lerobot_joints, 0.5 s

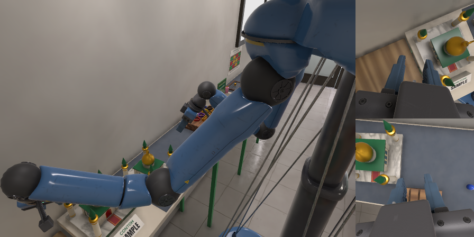R joints -31 2 129 -7 -103 11, 456 -26 203, 47 13 -87, 29 -96 1, 34. L joints 45 36 77 30 -105 -69, 558 544 205, 42 -28 -87, -56 -83 -1, 34. Torso joints 766. Base. Camera -8 714 754, 47 -72 -50, -84 -54 -1
{"right_j1.pos": -30.7, "right_j2.pos": 2.3, "right_j3.pos": 128.8, "right_j4.pos": -7.4, "right_j5.pos": -102.6, "right_j6.pos": 10.5, "right_grip.pos": 36, "left_j1.pos": 45.4, "left_j2.pos": 36.0, "left_j3.pos": 77.5, "left_j4.pos": 30.5, "left_j5.pos": -104.9, "left_j6.pos": -69.3, "left_grip.pos": 36, "t1.pos": 765.7, "forward.pos": 0.0, "left.pos": 0.0, "turn_left.pos": 0.0}

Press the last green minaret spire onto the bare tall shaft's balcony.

{"right_j1.pos": -26.9, "right_j2.pos": 0.9, "right_j3.pos": 130.4, "right_j4.pos": -5.7, "right_j5.pos": -102.4, "right_j6.pos": 7.5, "right_grip.pos": 36, "left_j1.pos": 45.4, "left_j2.pos": 36.0, "left_j3.pos": 77.5, "left_j4.pos": 30.4, "left_j5.pos": -104.9, "left_j6.pos": -69.3, "left_grip.pos": 36, "t1.pos": 765.7, "forward.pos": 0.0, "left.pos": 0.1, "turn_left.pos": 0.0}
